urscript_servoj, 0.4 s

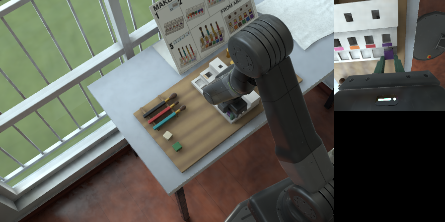R joints -13 45 106 -1 28 91, 465 23 52, 0 -1 -100, -98 -22 0, 25. Torso joints 419. Base. Camera -56 379 1251, 46 -12 -88, -42 -90 -10
servoj([-0.2200, 0.7934, 1.8540, -0.0130, 0.4919, 1.5852])
rq_move(197)
set_torso([0.419])
set_base([0.000, 0.000, 0.0000])

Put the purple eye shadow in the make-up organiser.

servoj([-0.2125, 0.8047, 1.8503, 0.0030, 0.4812, 1.5723])
rq_move(255)
